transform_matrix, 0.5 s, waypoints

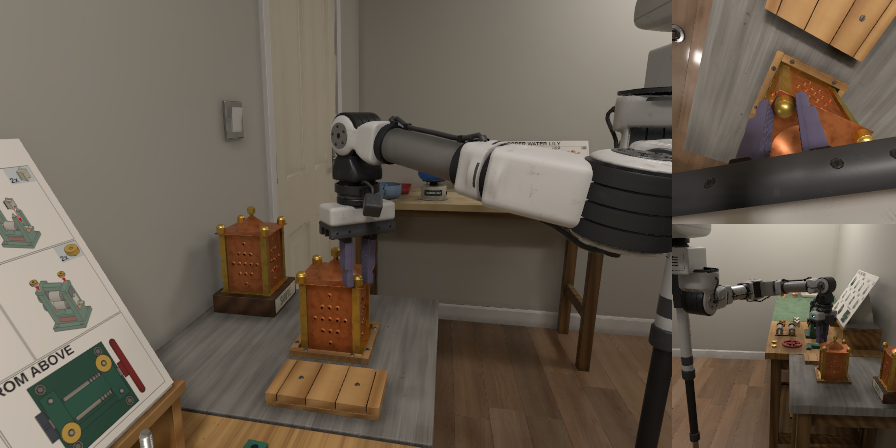R 691 134 943, 0 0 -100, 78 63 0, 24. Base. Camera 557 794 1188, 24 -94 -23, -97 -24 -2
matrix: -0.632 0.775 0.003 0.691 0.775 0.632 0.000 0.134 -0.001 0.002 -1.000 0.943; gripper: 0.024
base: 0.000 0.000 0.000

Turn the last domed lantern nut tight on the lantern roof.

matrix: -0.965 -0.261 0.002 0.692 -0.261 0.965 0.004 0.134 -0.002 0.003 -1.000 0.942
